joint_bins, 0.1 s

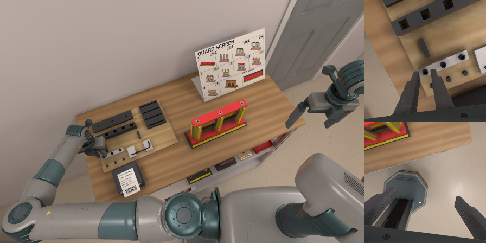R joints 108 47 -74 136 -60 100 -87, 380 -202 379, 0 0 -100, 0 -100 0, 128. L joints 98 97 -118 102 -96 70 16, 374 664 61, 1 0 -100, 16 -99 0, 24. Torso joints 791. Base. Camera 24 229 1084, 46 3 -89, 1 -100 -3

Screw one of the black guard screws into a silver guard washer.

128 128 128 128 128 128 128 255 126 127 127 127 128 125 128 48 128 128 128 128
